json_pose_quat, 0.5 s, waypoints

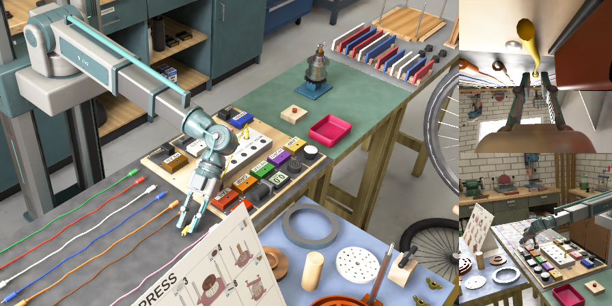R 752 -140 19, 18 -71 -68, 97 24 0, 20. Camera 1369 -743 960, -49 60 -63, 75 66 5
{"arm": {"position": [0.752, -0.140, 0.019], "rotation": [0.316, 0.565, 0.721, -0.247], "gripper": 0.020}}

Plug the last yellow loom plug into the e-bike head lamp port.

{"arm": {"gripper": 0.000}}
